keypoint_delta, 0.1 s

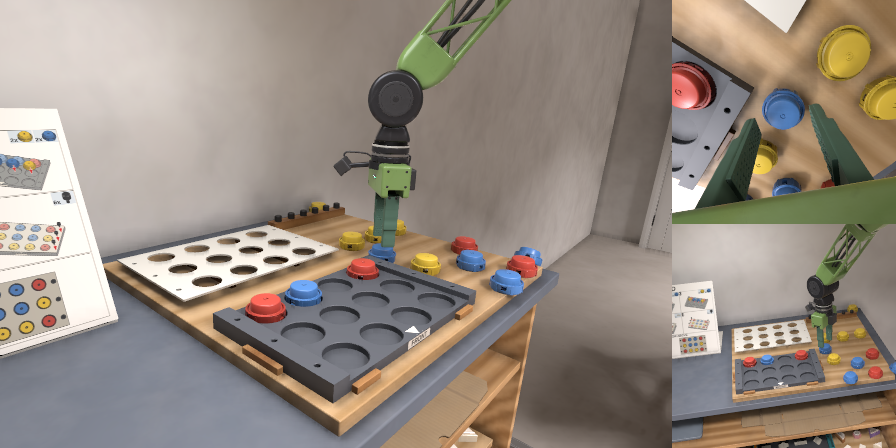R 96 242 760, 0 100 -1, -13 1 99, 54. Base. Camera 301, 1 28 96, 100 -5 0

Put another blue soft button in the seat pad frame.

R500508499500500500500500500 B500500500
